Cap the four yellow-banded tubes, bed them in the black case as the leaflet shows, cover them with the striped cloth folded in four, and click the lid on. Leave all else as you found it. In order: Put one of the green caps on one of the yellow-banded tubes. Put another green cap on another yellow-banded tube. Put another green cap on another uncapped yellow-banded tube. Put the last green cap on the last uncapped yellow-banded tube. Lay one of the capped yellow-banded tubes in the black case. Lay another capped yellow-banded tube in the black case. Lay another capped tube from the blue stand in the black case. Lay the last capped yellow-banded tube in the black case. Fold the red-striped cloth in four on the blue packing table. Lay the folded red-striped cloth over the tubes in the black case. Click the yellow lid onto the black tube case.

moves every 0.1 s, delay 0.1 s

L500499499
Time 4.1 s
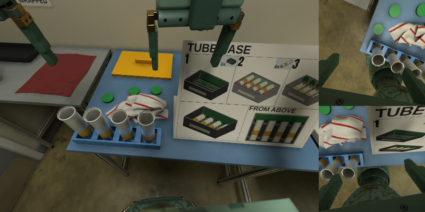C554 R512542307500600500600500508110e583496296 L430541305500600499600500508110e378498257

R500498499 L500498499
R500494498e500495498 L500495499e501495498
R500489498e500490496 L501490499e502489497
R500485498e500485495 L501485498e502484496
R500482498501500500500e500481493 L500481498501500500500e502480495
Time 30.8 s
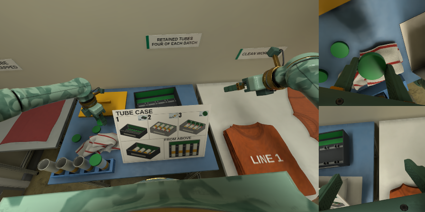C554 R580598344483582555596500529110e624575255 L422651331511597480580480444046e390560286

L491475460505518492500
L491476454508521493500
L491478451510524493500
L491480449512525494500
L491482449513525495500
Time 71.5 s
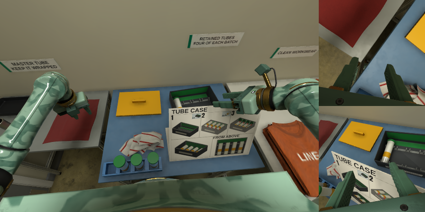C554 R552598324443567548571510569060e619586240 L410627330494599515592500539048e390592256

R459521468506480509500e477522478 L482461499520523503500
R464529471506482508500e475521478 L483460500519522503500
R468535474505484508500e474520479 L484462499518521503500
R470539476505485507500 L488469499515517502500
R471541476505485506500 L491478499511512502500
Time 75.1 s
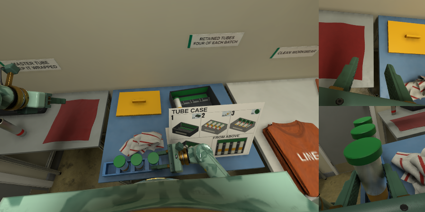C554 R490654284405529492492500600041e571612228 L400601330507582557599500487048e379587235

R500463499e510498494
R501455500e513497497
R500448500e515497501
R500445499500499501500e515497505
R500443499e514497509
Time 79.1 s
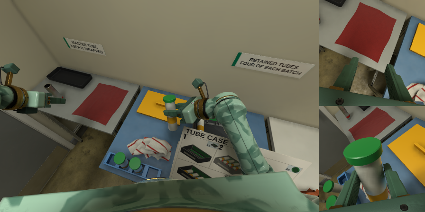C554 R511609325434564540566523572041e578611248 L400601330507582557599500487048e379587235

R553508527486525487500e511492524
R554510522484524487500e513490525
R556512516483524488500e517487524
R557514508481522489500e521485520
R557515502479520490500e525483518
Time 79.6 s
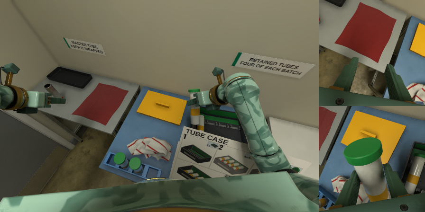C554 R539614336470586541594519529041e585606260 L400601330507582557599500487048e379587235

R556515496478519491500e529479516
R557516493477519491500e533476514
R555515492477518492500e533473512
R552514491479517493500e530473511
R542511493483514494500
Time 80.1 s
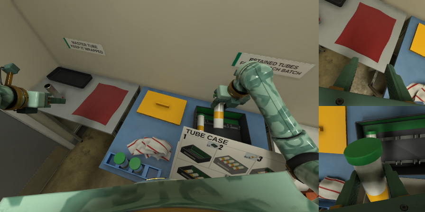C554 R568622334493599511599508490041e600596268 L400601330507582557599500487048e379587235

R529507495488510496500
R515503497494505498500
R505501498498501499500
hold
R499499500
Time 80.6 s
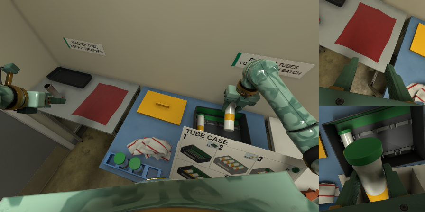C554 R579625332499600497597500477041e608588270 L400601330507582557599500487048e379587235

Re504496501
Re510489503
Re515482504
R500499500e516478504
Re515477505
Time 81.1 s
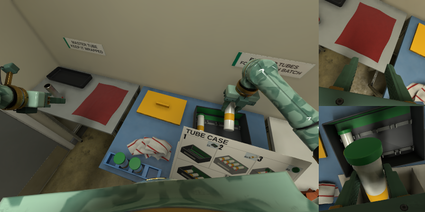C554 R579624332500600497597500477041e611584271 L400601330507582557599500487048e379587235

Re512481504
hold
hold
hold
R500511502497500501500
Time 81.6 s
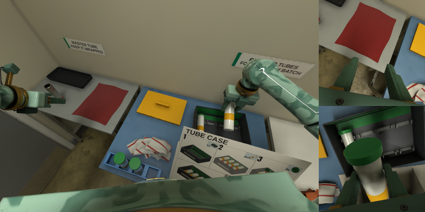C554 R579624332499600497597500477041e616577272 L400601330507582557599500487048e379587235

R499525505494499501500
R497539509490498502500
R496547511488498502500
R496551510489499502500
R497551507491499502500
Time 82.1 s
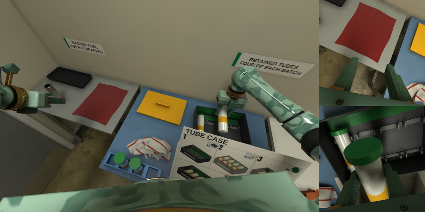C554 R578639335496598482598500479041e607583278 L400601330507582557599500487048e379587235

R498550504495499501500
R499547502498499500500
R499543500
R499537499
R500527499
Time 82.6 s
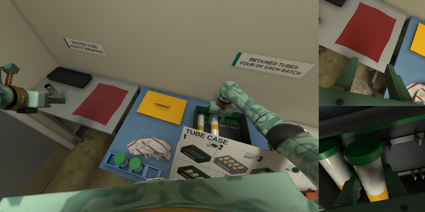C554 R577667337494596471598500480041e591590285 L400601330507582557599500487048e379587235

R501517499
R500508500
hold
hold
hold
R501500499500500500510 L506506494503503498513
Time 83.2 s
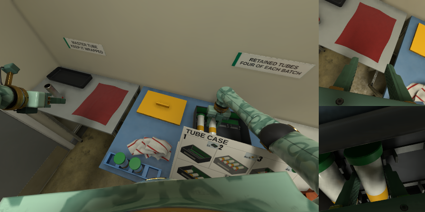C554 R577673337494596472598500480041e586591286 L400601330507582557599500487048e379587235

R501499499500500500506 L513514487506506496500
R500492499 L520523479509510494500
R500482500 L524528473511513493500
R500468500 L527531470513514493500
R500457500 L528531470513514492500e545519448
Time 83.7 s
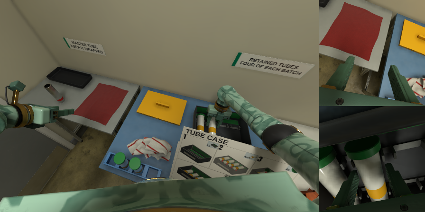C554 R577670337494596473598500480047e589591285 L408610322522574564596494473061e388596220

R501450500502499500500 L528531469513514492500
R502448501505497501500 L527531469514514492500
R503448504512493501500e530489485 L528531469514514492500
R504449506519490501500e531490478 L528531469513514492500
R505449507524488501500 L528531468513515492500e529501482
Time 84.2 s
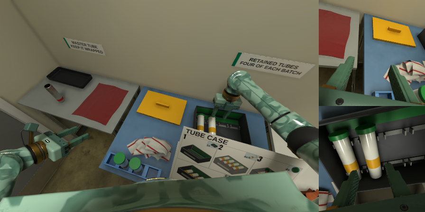C554 R577647337495598479599501483047e602586279 L421624307547554570586490451061e409601196

R505450508527487502500 L528530467514515492500
R504451509527486502500 L528530467514515492500
R504450509527486502500 L528530468513515492500
R504449509527487501500e521490471 L527530469513514492500
R504451508527487501500e517492471 L526528470513514493500
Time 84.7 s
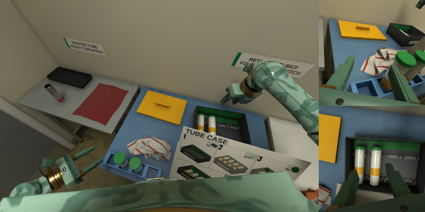C554 R579619342492596527599505511047e618580265 L437642289573526563567493426061e421602191

R503461506522490501500e511495476 L521522475510511494500
R502472505515493501500e507497483 L514515482507508496500
R501484503508496501500 L507508491
hold
R500499501501500500500
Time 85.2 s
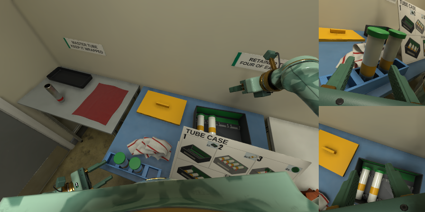C554 R580601345484582554596500528047e623577255 L446652277584508553554500416061e424605195

L500500500500501500500
R500500500
hold
L502500501
L510500506
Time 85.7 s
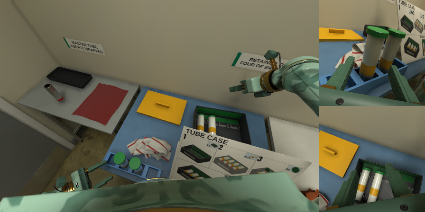C554 R580601345484582555596500528047e623577254 L446652277585508553553500415061e423605195

L519500512
L526501516
L527502517
L525502516
L519501512
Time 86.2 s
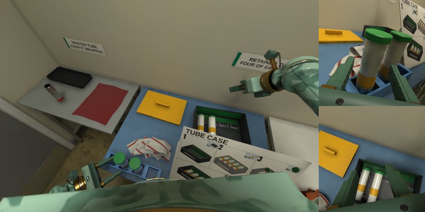C554 R580601345484582555596500528047e623577254 L456653283585508552553500415061e429607198

L511501507
hold
hold
hold
hold
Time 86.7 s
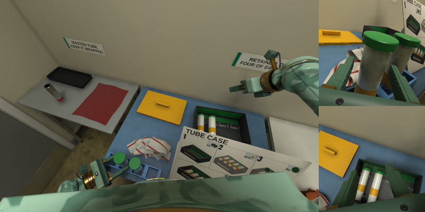C554 R580601345484582555596500528047e623577254 L461653287585509553553500415061e432609200

L500499499499500500460
L500499500499500500460
L500500500500500500460
L500500500501500500490
L500500500500500500490
L500500500500500500490
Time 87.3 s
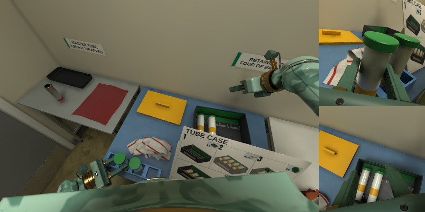C554 R580601345484582555596500528047e623577254 L461653287585509552553500415042e432608200

L500498500
L500488499
L499476500
L498464503499499500500
L496457507498497500500e498492484
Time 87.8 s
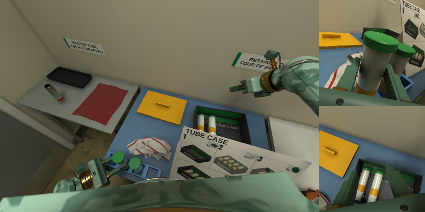C554 R580601345484582555596500528047e623577254 L461647287585510553553500415042e431607197

L491455518494493500500e497494489
L486457529490490501500e493498498
L483459536488487501500
L482460538487486501500
L481460538487486501500e482505518
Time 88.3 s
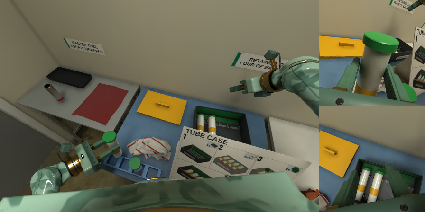C554 R580601345484582555596500528047e623577254 L455625300575520563566488426042e428605194

L481461537486486502500e482508527
L481464539484484502500e482510537
L481468541482481502500e482511549
L481476541480479503500e487510558
L481484539478477503500e491506565
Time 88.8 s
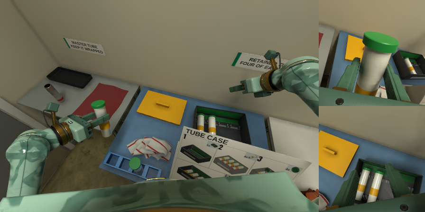C554 R580601345484582555596500528047e623577254 L445606320554543572584474453042e418609211

L483492533479478502500e495502560
L486498526482481502500e498499552
L489502522483482502500e502496548
L490505521482481502500e507494548
L491509520479480502500e514492550
